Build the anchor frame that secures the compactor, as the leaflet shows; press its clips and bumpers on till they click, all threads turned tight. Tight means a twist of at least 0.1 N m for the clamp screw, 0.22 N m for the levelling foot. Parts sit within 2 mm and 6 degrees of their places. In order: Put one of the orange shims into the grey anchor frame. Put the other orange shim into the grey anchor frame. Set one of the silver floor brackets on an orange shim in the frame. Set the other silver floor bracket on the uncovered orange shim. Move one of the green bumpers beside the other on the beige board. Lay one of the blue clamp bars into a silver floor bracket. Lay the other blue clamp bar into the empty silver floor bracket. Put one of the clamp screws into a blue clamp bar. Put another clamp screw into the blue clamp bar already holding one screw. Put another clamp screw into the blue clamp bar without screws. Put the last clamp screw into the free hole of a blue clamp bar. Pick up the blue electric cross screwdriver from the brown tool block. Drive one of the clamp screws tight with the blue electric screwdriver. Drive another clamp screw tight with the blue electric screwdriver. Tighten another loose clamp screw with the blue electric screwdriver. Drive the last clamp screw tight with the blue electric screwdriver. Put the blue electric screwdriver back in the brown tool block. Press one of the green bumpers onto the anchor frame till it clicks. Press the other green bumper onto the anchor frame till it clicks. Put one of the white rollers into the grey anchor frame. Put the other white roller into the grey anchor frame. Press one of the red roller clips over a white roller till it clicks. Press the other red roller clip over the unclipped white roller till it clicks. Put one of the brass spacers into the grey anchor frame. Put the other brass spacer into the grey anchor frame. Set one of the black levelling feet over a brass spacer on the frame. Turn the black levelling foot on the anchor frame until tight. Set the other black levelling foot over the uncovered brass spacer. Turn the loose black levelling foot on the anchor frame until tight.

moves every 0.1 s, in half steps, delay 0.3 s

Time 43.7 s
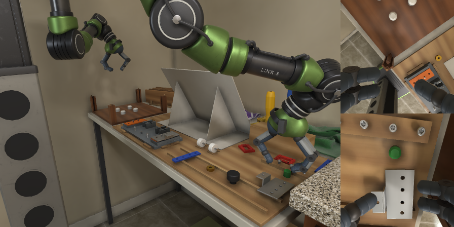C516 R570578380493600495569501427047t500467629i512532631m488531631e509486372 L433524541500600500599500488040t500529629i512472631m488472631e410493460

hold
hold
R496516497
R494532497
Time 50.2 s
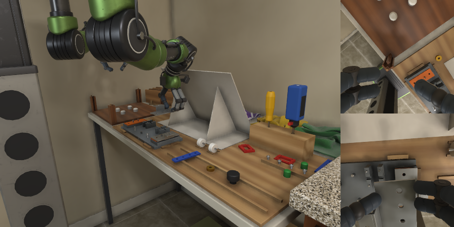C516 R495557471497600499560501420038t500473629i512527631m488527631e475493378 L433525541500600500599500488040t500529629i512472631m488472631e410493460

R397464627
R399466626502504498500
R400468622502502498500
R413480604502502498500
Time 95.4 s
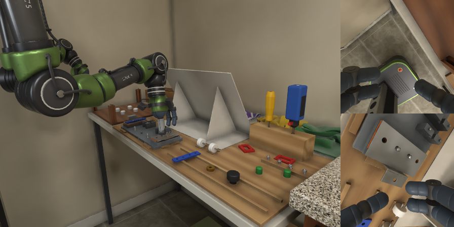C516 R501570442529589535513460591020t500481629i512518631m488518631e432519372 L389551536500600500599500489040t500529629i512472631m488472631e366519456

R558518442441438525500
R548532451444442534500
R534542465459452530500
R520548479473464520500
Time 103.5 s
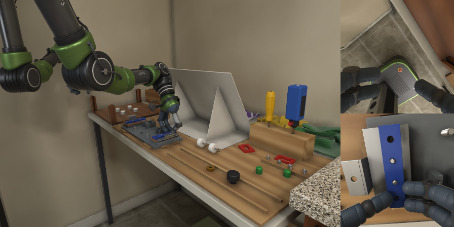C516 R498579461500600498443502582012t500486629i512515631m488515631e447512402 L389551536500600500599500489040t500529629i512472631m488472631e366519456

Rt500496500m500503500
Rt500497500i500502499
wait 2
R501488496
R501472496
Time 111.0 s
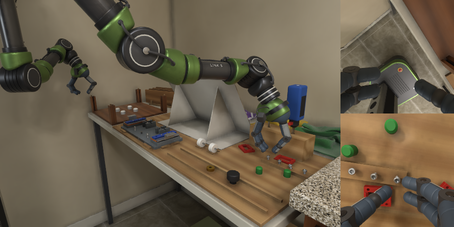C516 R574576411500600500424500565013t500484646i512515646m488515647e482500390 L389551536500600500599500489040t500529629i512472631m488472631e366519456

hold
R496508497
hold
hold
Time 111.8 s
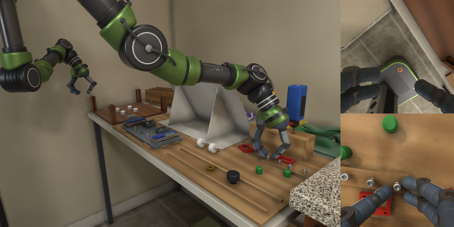C516 R574581411500600500424500565013t500484646i512515646m488515647e484499391 L389551536500600500599500489040t500529629i512472631m488472631e366519456

Rt500505500i500495500m500495500
Rt500505500i500495500m500495500
Rt500500499i500500499m500495500
Rt500499499i500500499m500495500
Rt500504499i500496499m500499500
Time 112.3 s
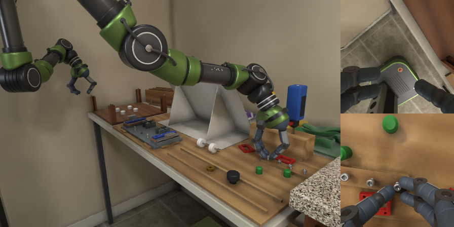C516 R574581411500600500424500565004t500489646i512511647m488510647e484499391 L389551536500600500599500489040t500529629i512472631m488472631e366519456

Rt500505499m500500499
hold
hold
hold
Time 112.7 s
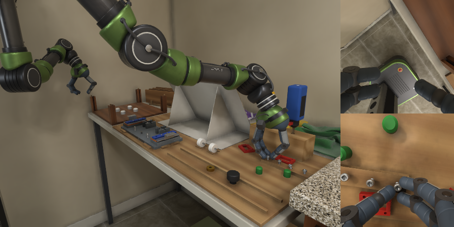C516 R574581411500600500424500565001t500490646i512511647m488506646e484499391 L389551536500600500599500489040t500529629i512472631m488472631e366519456

Ri500495498
hold
R498484500
R498460500500504500500
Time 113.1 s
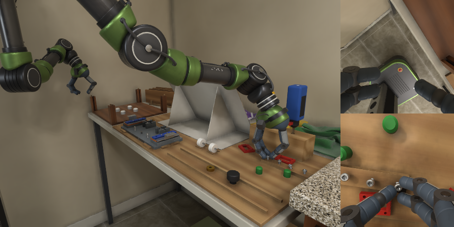C516 R574581411500600500424500565001t500490645i512511648m488506646e484499391 L389551536500600500599500489040t500529629i512472631m488472631e366519456

R487432490500518500500
R465412476500538500500
R431418477503558496500
R395444496505572493500
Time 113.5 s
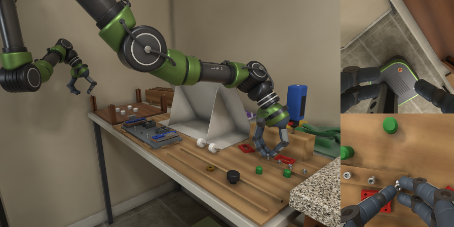C516 R573577411500600500425500567001t500490645i512511647m488506646e482500390 L389551536500600500599500489040t500529629i512472631m488472631e366519456

R378472527513578484500
R378490558522578475500
R388496580533576469500
R397500589541574468500
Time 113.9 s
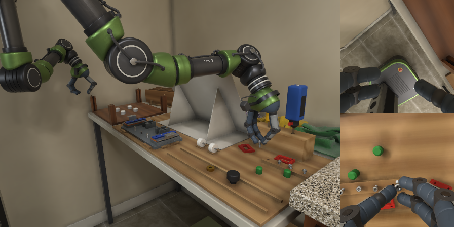C516 R561566409504600503452500588001t500490645i512511647m488506646e471508388 L389551536500600500599500489040t500529629i512472631m488472631e366519456

R402500592549572471500
R404502594552574480500
R402500596552574492500
R401500600552576504500
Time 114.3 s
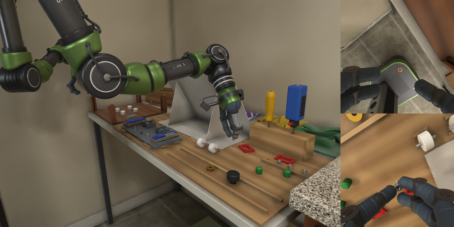C516 R545566423525595516489486598001t500490645i512511647m488506646e455514385 L389551536500600500599500489040t500529629i512472631m488472631e366519456

R401500604550576516500
R400500606547576526500
R400500606543576533500
R400500606541576537500
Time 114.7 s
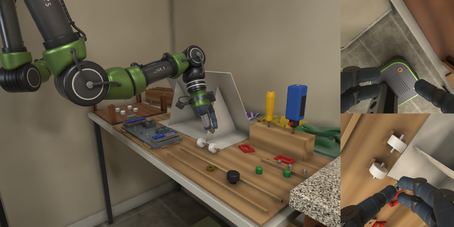C516 R530566439537588529527460587001t500490645i512511647m488507646e447517383 L389551536500600500599500489040t500529629i512472631m488472631e366519456

R398498605538576538500
R398498607538576540500
R398498609534576544500
R400498610527576549500
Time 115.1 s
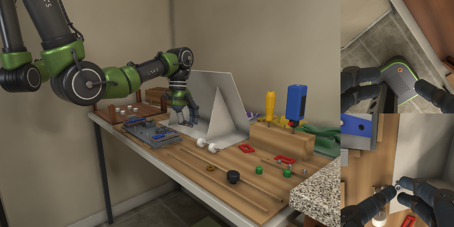C516 R514566455535587534566451557001t500490645i512511647m488506646e446517385 L389551536500600500599500489040t500529629i512472631m488472631e366519456

R402498610516576551500
R404498608506576554500
R406496607491574555500
R409496605479572553500
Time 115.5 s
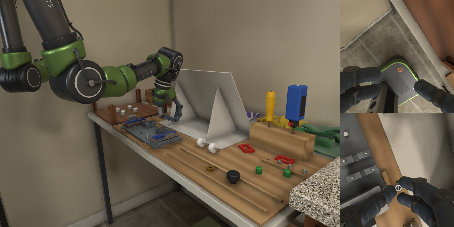C516 R498566472529590534592464517001t500490645i512511647m488506646e445516389 L389551536500600500599500489040t500529629i512472631m488472631e366519456

R408496607472572550500
R406496611467572543500
R401498612470574534500
R397500611478572523500
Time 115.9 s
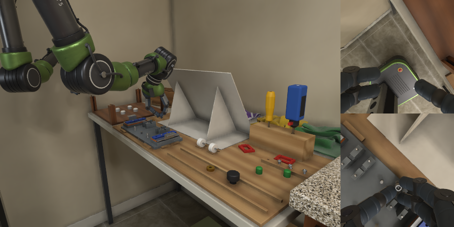C516 R484566489513598517598491480001t500490645i512511647m488507646e449511401 L389551536500600500599500489040t500529629i512472631m488472631e366519456

R410510595488562512500
R435522567495546505500
R462528535500528502500
hold
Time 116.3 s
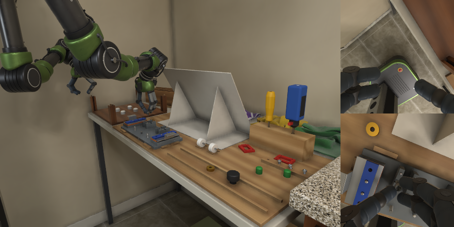C516 R468567506501600500584499445001t500490645i512511647m488507646e449504416 L389551537500600500599500489040t500529629i512472631m488472631e366519456

hold
R500504500
hold
hold
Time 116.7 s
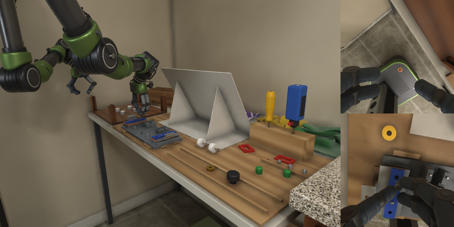C516 R463570511500600499576500436001t500490645i512511647m488507646e447503419 L389551536500600500599500489040t500529629i512472631m488472631e366519456

R498498498
R498498498500500498500
R498500500497500491500
R497502504494500487500
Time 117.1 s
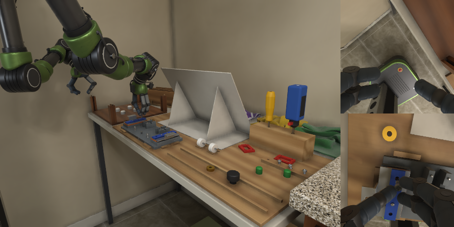C516 R463571511500600500576500436001t500490645i512511647m488507646e448503419 L389551536500600500599500489040t500529629i512472631m488472631e366519456

R497504504496500487500
R498506502497500491500
R500508498
R500510498
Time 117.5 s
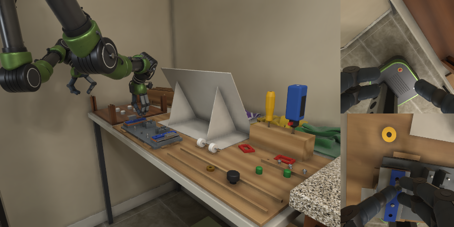C516 R463571511505600498576495436001t500490645i512511647m488507646e446502420 L389551536500600500599500489040t500529629i512472631m488472631e366519456

R500510498
R500510498
R498508498
R498506498
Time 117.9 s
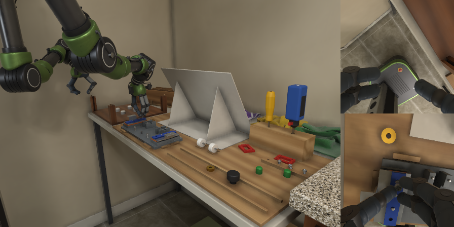C516 R463573512507600497576493436001t500490645i512511647m488507646e446502420 L389551536500600500599500489040t500529629i512472631m488472631e366519456

R498504498
hold
hold
hold
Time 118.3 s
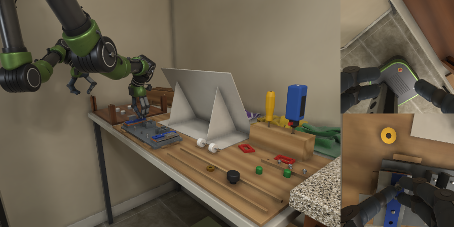C516 R463574512507600497576493436001t500490645i512511647m488507646e446502421 L389551536500600500599500489040t500529629i512472631m488472631e366519456

hold
hold
R501498496
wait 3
Rt500502499i500496498
Rt500501500i500499500
Rt500499500i500501500m500501500
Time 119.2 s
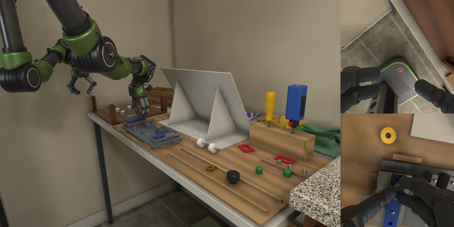C516 R463574512507600497576493436001t500490645i512511647m488507646e446502421 L389551536500600500599500489040t500529629i512472631m488472631e366519456

Rt500498500i500502500m500503500
Rt500496500i500503500m500504500
Rt500496500i500504500m500505500
Rt500496500m500505501
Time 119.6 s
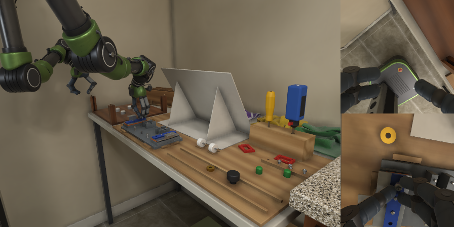C516 R463574512507600497576493436004t500489646i512513648m488507646e446502421 L389551536500600500599500489040t500529629i512472631m488472631e366519456

Ri500501499m500504501
Rm500503501
hold
R501494496
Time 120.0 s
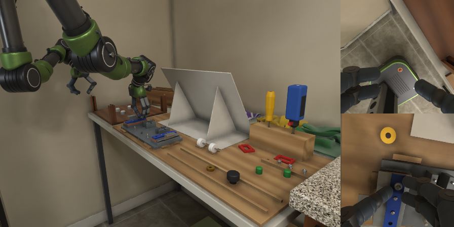C516 R463574512507600497576493436013t500484646i512516647m488513646e446502421 L389551536500600500599500489040t500529629i512472631m488472631e366519456

R503474492500502500500m500501500
R513454482500506500500
R542452450500514500500
R575466413500522500500
R601484384502528500500
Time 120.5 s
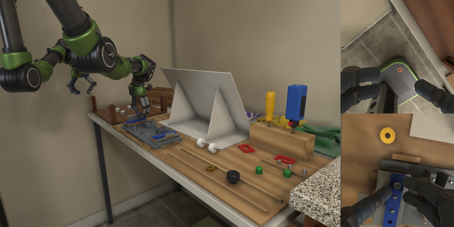C516 R464571511507600497576493435014t500484646i512515647m488515647e446503420 L389551537500600500599500489040t500529629i512472631m488472631e366519456

R611494372502532500500
R614496368502536500500
R614498368502538500500
R614498368500540498500
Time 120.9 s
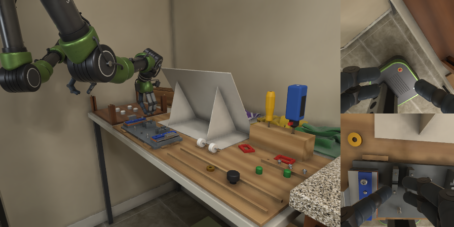C516 R477567496506600497567494426014t500484646i512515647m488515647e448509407 L389551536500600500599500489040t500529629i512472631m488472631e366519456

R614500368500540498500
R614500368500540500500
R614500368502542500500
R614500368502542500500
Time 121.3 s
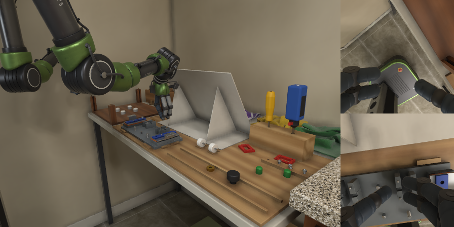C516 R495567476505600497549495413014t500484646i512515647m488515647e449514394 L389551536500600500599500489040t500529629i512472631m488472631e366519456

R614498368502544500500
R614498368502544500500
R614498368502544500500
R614500370502544500500
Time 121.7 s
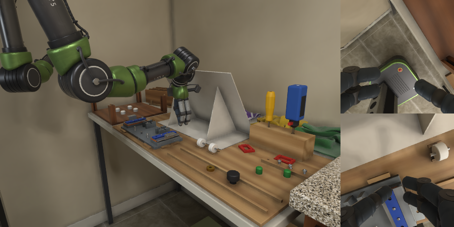C516 R514567456504600498529497404014t500484646i512515647m488515647e450516386 L389551536500600500599500489040t500529629i512472631m488472631e366519456

R616500370500542500500
R616500368500542500500
R614498368500542500500
R614498368502540500500
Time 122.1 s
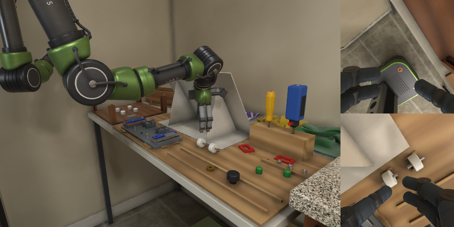C516 R532567436502600499505498400014t500484646i512515647m488515647e454515381 L389551536500600500599500489040t500529629i512472631m488472631e366519456

R614498370502540500500
R617498373502538500500
R620500383502536500500
R625510425502534500500
